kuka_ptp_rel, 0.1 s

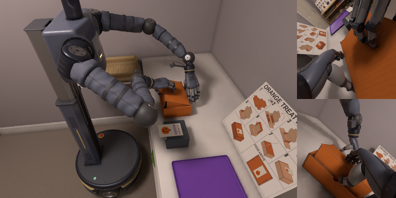R joints 61 32 -105 123 -9 -78 95, 457 -15 906, 38 11 -92, 88 26 40, 56, tips 15 11 124, 21 83 125, 4 82 125, -12 83 122, -28 85 109. L joints 78 14 -109 57 -52 43 116, 592 -5 856, -1 0 -100, -7 100 0, 96, tips 15 12 123, 21 -105 124, 4 -107 125, -12 -107 122, -28 -105 102. Torso joints 753. Base. Camera 316 -847 1602, 3 74 -67, 100 -7 -3

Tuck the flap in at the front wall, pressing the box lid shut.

R: GRIP(41.4)
R: SET_thumb({thumb_x 0.7, thumb_y 0.1, thumb_z 1.3})
